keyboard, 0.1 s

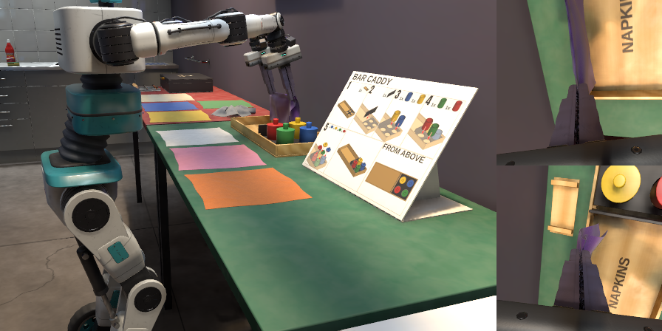R 157 209 1557, 29 95 10, -90 31 -31, 2. L 94 212 1734, 29 95 9, -90 31 -31, 2. Base. Camera 361, 0 29 96, 100 -1 0

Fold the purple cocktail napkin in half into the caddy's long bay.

R> d1 f3 w1 x1 L> f3 x1
